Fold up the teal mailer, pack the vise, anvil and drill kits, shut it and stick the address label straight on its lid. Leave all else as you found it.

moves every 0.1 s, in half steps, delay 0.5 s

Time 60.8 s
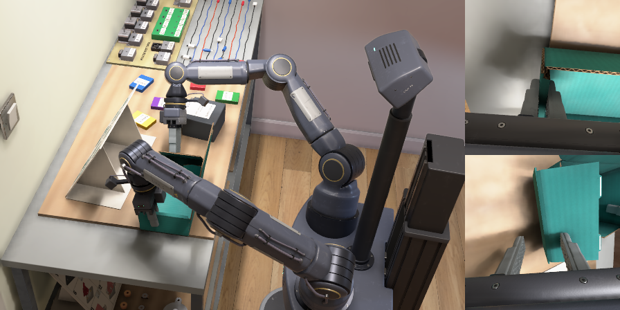C542 R475814600503578438486438422048e551768647 L467821538518598495513502599008e516757489

R499508470535500496500
R500514479539498492500
R501520490540496486500
R501524495541498483500
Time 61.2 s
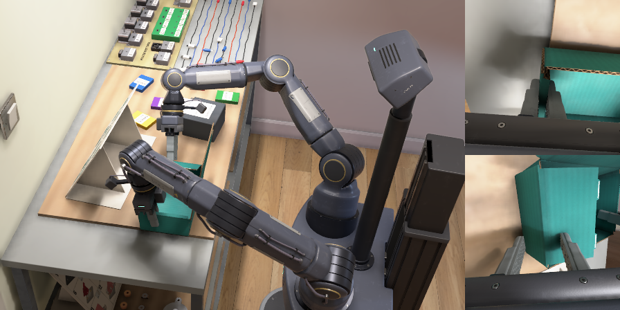C542 R474813591503580440490441420048e548767644 L467821538518598495513502599008e516757489

R502528499539498484500
R503528501533498488500
R503526505527500494483
R504516511519500496500
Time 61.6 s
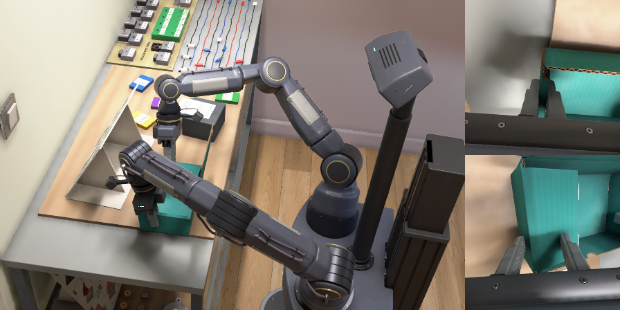C542 R473814585507592462489463408048e543762633 L467821537518598495513502599008e516757489

R504506516515500498460
R505500520511500499460
R504496523511500499460
R504496516506500499490
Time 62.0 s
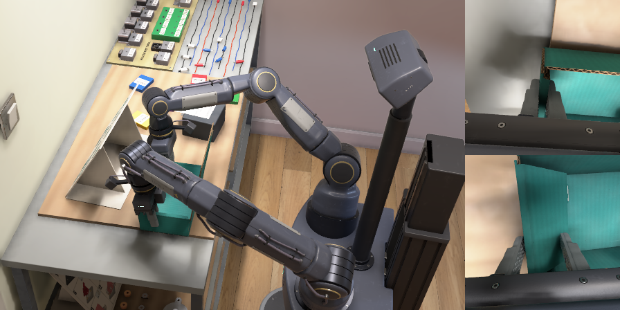C542 R473819585517598487488489401048e536763621 L467821537518598495513502599008e516757489

R503496505503500501491
R503498501503500501495
hold
hold
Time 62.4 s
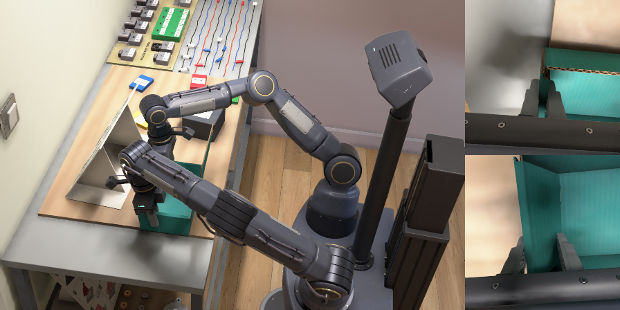C542 R473821587519598498488501401031e535763618 L467821538518598495513502599008e516757489

R502500499503500501479
hold
hold
R503500501
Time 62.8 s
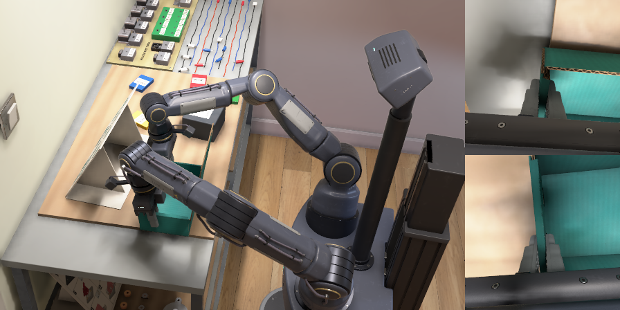C542 R474821590519598499488502401008e536762619 L467822537518598496513502599008e516757489

hold
hold
R504492502506500499500 L503490501
R506484506 L506482506
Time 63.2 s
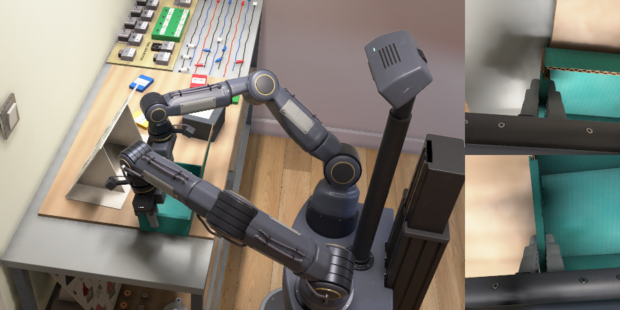C542 R473821589519598499488501401008e536762619 L467822537518598496513502599008e516757489

R513484518 L512482516
R520492528 L520488528
R524500535e517494525 L524498535
R523506533 L523504533
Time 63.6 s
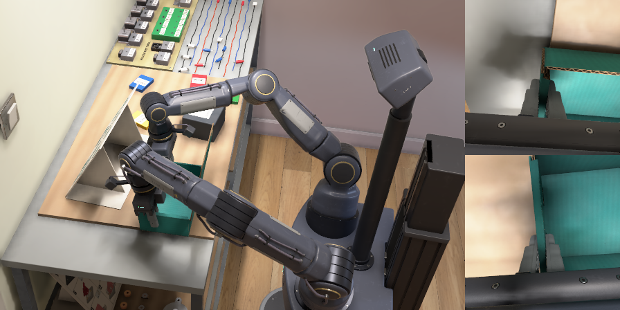C542 R474821589519598498488501401008e536762619 L467822537518598496513502599008e516757489

R515514519 L515512519
R507516508 L508514507
R503512501 L502510499
hold
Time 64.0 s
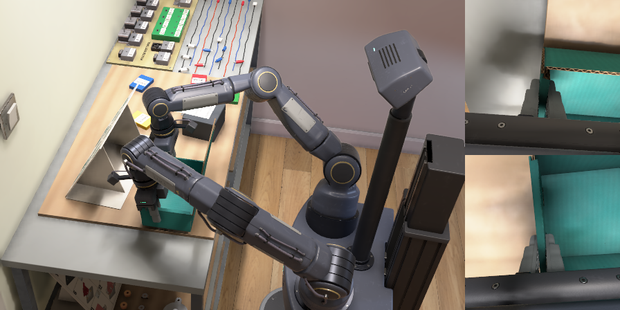C542 R475818593519598498487501401008e538760621 L469819540519598496513502599008e517756490

L502498499
R502502499
L502498499496500500524
hold
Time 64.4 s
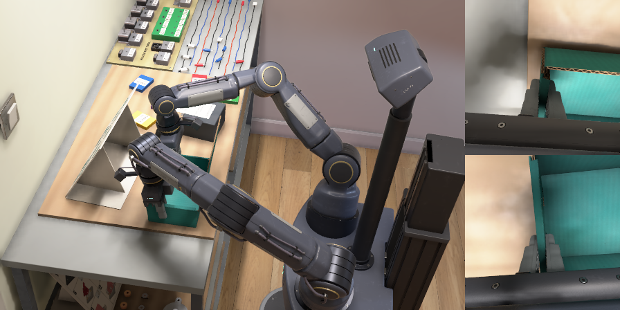C542 R478821597519598499488501401008e541760626 L472821545519598496513502599008e517756492

hold
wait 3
L501498497497498499508
L503496498495488499500
L508494498492476498512
